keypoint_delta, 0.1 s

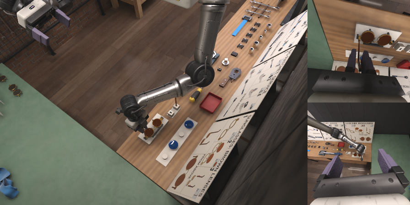R -368 440 587, 76 51 -41, -44 -7 -90, 94. L -161 942 470, 14 98 -11, 63 0 78, 16. Camera 1070, -9 84 54, 99 11 0

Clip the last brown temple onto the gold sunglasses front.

L500484500508501509493501491
